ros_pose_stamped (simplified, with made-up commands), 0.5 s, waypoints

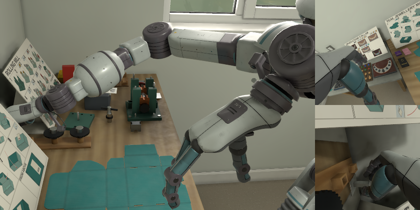R 903 -619 66, 28 -68 -68, 96 19 20, 29, tips 22 33 153, 34 83 155, 9 82 154. L 564 209 372, 0 0 -100, -100 0 0, 119, tips 21 14 152, 30 -130 154, 6 -130 154. Base. Camera 832 593 758, -35 -81 -47, -93 37 5
right_pose: {position: {x: 0.9032, y: -0.6187, z: 0.0661}, orientation: {x: 0.611, y: 0.681, z: -0.176, w: 0.363}}
right_gripper: {position: 0.0289}
right_thumb: {thumb_x: 0.0216, thumb_y: 0.0332, thumb_z: 0.1530}
right_index: {index_x: 0.0336, index_y: 0.0827, index_z: 0.1548}
right_middle: {middle_x: 0.0088, middle_y: 0.0824, middle_z: 0.1540}
left_pose: {position: {x: 0.5638, y: 0.2093, z: 0.3717}, orientation: {x: -0.707, y: 0.707, z: 0.000, w: 0.000}}
left_gripper: {position: 0.1190}
left_thumb: {thumb_x: 0.0214, thumb_y: 0.0135, thumb_z: 0.1519}
left_index: {index_x: 0.0299, index_y: -0.1296, index_z: 0.1536}
left_middle: {middle_x: 0.0058, middle_y: -0.1301, middle_z: 0.1545}
base: {forward: 0.0000, left: 0.0000, turn_left: 0.000}

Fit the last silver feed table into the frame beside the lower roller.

right_pose: {position: {x: 0.9085, y: -0.6326, z: 0.0510}, orientation: {x: 0.613, y: 0.679, z: -0.171, w: 0.366}}
right_gripper: {position: 0.0293}
right_thumb: {thumb_x: 0.0215, thumb_y: 0.0329, thumb_z: 0.1531}
right_index: {index_x: 0.0336, index_y: 0.0829, index_z: 0.1549}
right_middle: {middle_x: 0.0088, middle_y: 0.0825, middle_z: 0.1540}
left_pose: {position: {x: 0.5636, y: 0.2095, z: 0.3718}, orientation: {x: -0.708, y: 0.707, z: 0.000, w: 0.000}}
